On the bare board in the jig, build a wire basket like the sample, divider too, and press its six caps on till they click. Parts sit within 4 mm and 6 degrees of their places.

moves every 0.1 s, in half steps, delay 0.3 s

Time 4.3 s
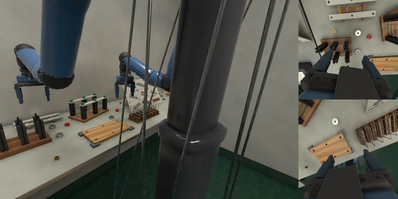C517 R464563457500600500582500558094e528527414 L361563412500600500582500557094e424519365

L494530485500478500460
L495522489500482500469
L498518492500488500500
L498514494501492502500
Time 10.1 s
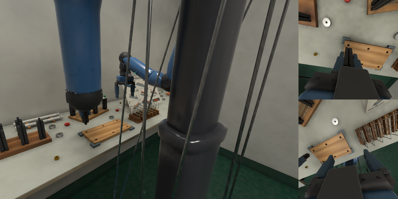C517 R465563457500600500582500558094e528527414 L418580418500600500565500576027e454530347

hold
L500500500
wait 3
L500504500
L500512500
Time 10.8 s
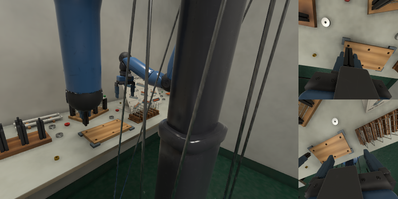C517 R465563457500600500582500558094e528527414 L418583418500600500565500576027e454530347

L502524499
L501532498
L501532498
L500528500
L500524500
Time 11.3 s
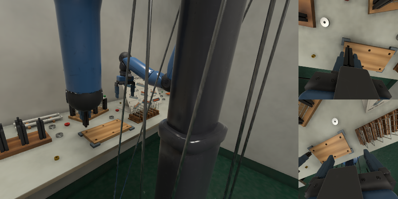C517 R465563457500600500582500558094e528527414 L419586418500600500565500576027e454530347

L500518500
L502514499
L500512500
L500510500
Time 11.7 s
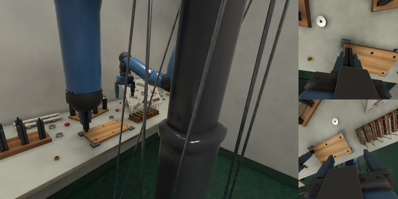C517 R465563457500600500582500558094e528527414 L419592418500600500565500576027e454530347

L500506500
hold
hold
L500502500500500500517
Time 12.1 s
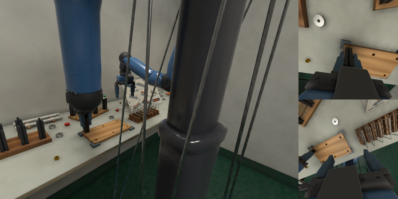C517 R465563457500600500582500558094e528527414 L419595418500600500565500576027e454530347

hold
hold
hold
hold
hold
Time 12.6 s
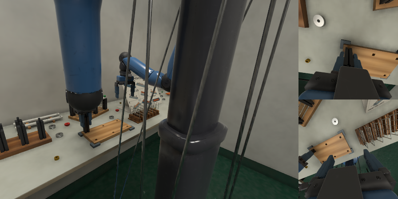C517 R465563457500600500582500558094e528527414 L419595418500600500565500576029e454530347

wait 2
L500482500
L500460500
L498434499
L493418496
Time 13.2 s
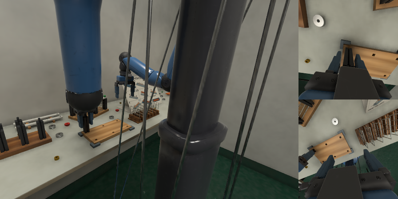C517 R465563457500600500582500558094e528527414 L419595418500600500565500576044e454530347

L481422491
L467436484
L451458478
L436478471
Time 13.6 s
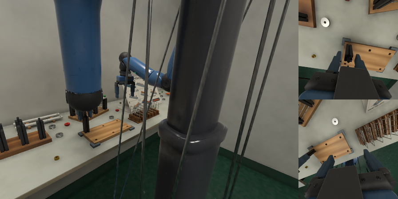C517 R465563457500600500582500558094e528527414 L418582418500600500565500576044e454530346

L425492466
L417500462
L413504459
L410508458
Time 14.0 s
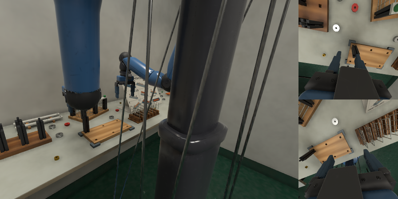C517 R465563457500600500582500558094e528527414 L410573414500600500565500576044e452529348

L408510458
L415510461
L436508471
L460504482
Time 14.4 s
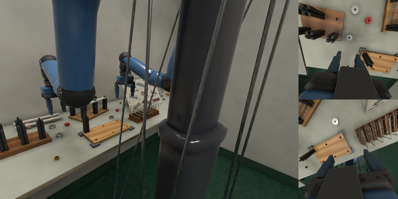C517 R465563457500600500582500558094e528527414 L391573405500600500565500576044e446529350

L481500491
hold
hold
hold
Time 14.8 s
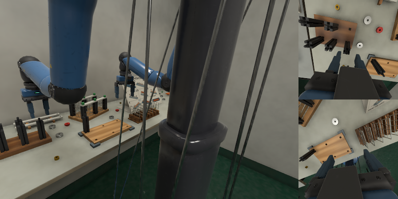C517 R464563457500600500582500558094e528527414 L374575398500600500565500576044e439527352

hold
L500512500
L500526500
L502544499
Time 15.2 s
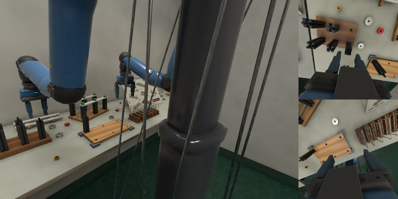C517 R465563457500600500582500558094e528527414 L374575397500600500565500576044e439527352

L500558500
L500562500
L500558500500500500500
L500544500
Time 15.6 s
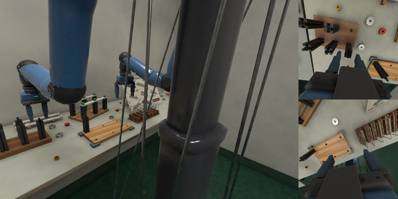C517 R465563457500600500582500558094e528527414 L374580397500600500565500576044e439527352

L500526500500500500460
L502512499500500500460
L502504499500500500460
L500502500500500500461
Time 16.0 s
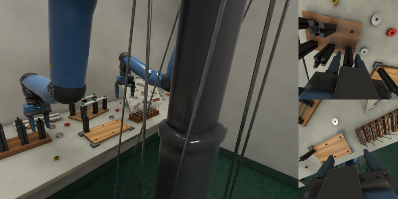C517 R465563457500600500582500558094e528527414 L374593397500600500565500576044e439527352

hold
hold
hold
hold
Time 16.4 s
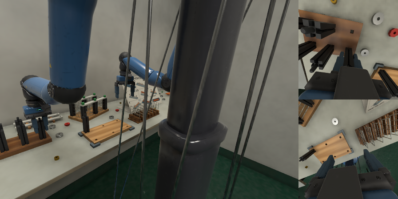C517 R465563457500600500582500558094e528527414 L374595397500600500565500576028e439527352

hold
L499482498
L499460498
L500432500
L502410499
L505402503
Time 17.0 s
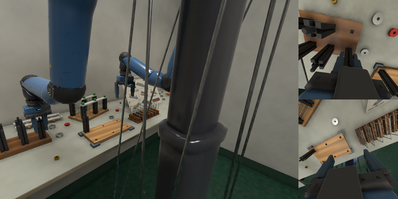C517 R465563457500600500582500558094e528527414 L374593397500600500565500576027e439527352

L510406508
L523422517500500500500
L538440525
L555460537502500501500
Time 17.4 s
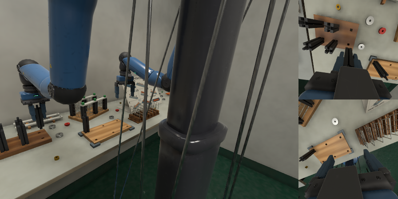C517 R465563457500600500582500558094e528527414 L374575397500600500565500576029e439527352

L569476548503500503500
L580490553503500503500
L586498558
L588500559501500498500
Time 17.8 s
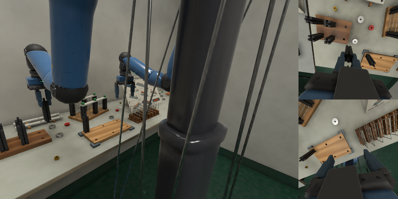C517 R464563457500600500582500558094e528527414 L382562403499600501565500576023e441527353

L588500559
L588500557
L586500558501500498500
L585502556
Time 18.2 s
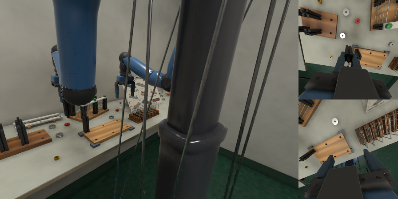C517 R465563457500600500582500557094e528527414 L400561415497600502565500576023e447528354

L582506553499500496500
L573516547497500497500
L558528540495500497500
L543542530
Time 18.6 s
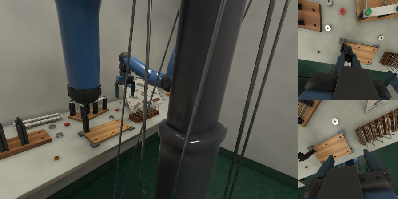C517 R465563457500600500582500558094e528527414 L420561428498600502565500576023e450528357

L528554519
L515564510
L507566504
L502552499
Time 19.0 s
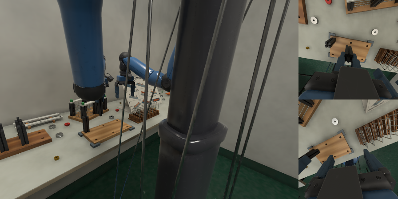C517 R465563458500600500582500558094e528527414 L433567437500600499565501576023e452527362

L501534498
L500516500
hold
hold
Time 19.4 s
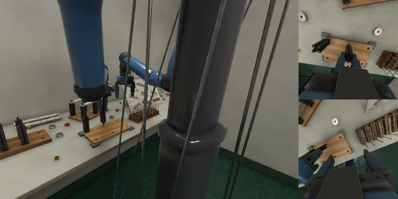C517 R465563457500600500582500558094e528527414 L435581438500600499565501576023e453527361

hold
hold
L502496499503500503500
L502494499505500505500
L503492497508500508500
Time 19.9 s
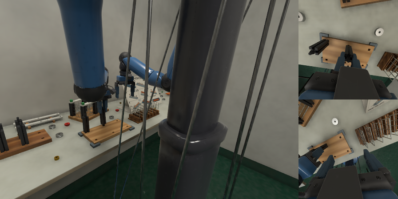C517 R465563457500600500582500558094e528527414 L435583438500600499565500576023e453527360

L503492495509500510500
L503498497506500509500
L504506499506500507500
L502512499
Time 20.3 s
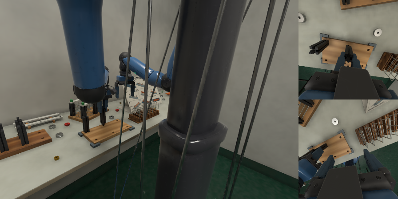C517 R465563458500600500582500558094e528527414 L435582438496600503565500576023e454528358

L500516500
L500518500
L500516500
L500510500
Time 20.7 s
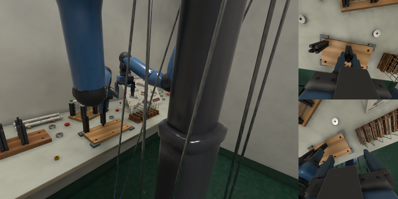C517 R465563457500600500582500558094e528527414 L436583437491599508565500576023e455529354

L500506500
hold
hold
hold
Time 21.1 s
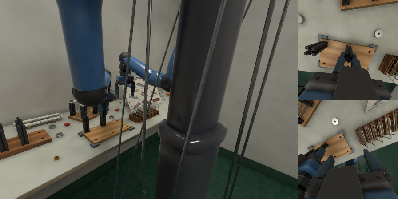C517 R465563457500600500582500558094e528527414 L436586437492599507565500576023e455529354

L500500500500500500521
hold
hold
hold
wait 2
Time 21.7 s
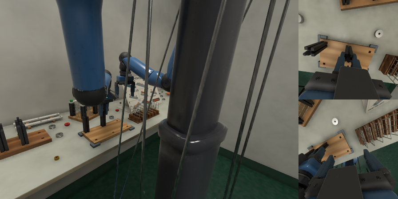C517 R465563457500600500582500558094e528527414 L436587437492599507565500576024e455529354

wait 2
L500486500
L499472498
L495456497
L488446493
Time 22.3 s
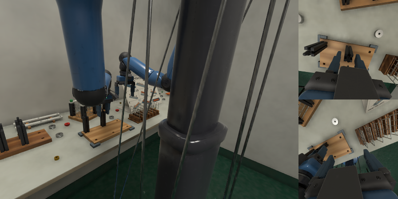C517 R465563457500600500582500558094e528527414 L436587437492599507565500576044e455529354

L471448485
L453462477498500499500
L432478469497500497500
L417488460
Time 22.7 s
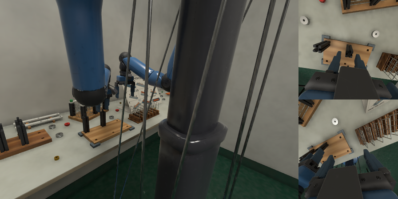C517 R465563457500600500582500558094e528527414 L435578437492599508565500576044e455529354

L407496454498500499500
L402500452496500499500
L400502452498500499500
L400504452497500497500
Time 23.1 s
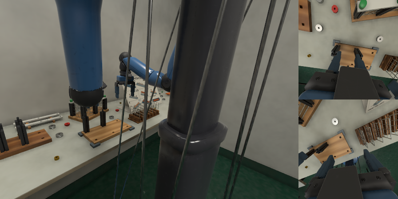C517 R465563457500600500582500558094e528527414 L421572430493600507565499576044e453529353

L400504452
L400504452496500499500
L398506453
L398506453498500499500
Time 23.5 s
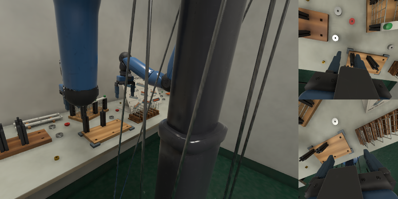C517 R465563457500600500582500558094e528527414 L399572419496600505565499576044e448528353

L400504452498500499500
L401504454498500499500
L403504455496498499500
L410504458
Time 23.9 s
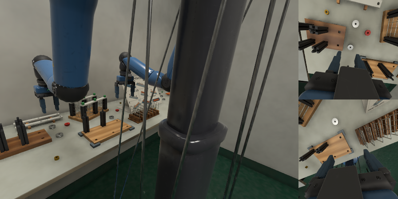C517 R465563457500600500582500558094e528527414 L377574409498600503565499576044e438526356

L432502469498500499500
L457500480
L481498491
L495498497
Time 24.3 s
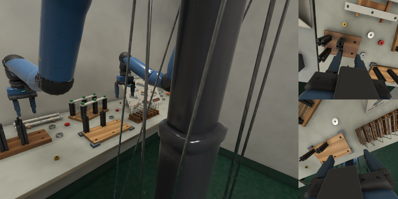C517 R465563457500600500582500558094e528527414 L356575399500600501564500577044e425522358

hold
hold
hold
hold
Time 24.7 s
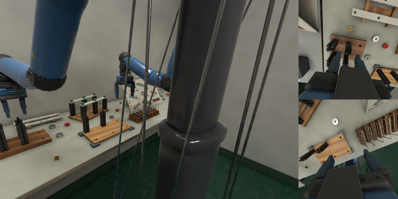C517 R465563457500600500582500558094e528527414 L350575396500600500564500576044e420519359

L500512500
L500526500
L500544500
L500558500
